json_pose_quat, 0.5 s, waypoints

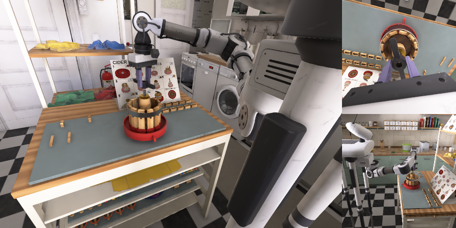R 677 182 249, 1 0 -100, -47 88 0, 36. Base. Camera 31 349 477, 79 -37 -49, -39 -92 5
{"arm": {"position": [0.677, 0.182, 0.249], "rotation": [0.004, -0.241, 0.971, -0.001], "gripper": 0.036}, "base": [0.000, 0.000, 0.000]}

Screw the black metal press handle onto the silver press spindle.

{"arm": {"position": [0.676, 0.181, 0.229], "rotation": [0.004, -0.240, 0.971, -0.001], "gripper": 0.000}, "base": [-0.001, 0.000, 0.000]}
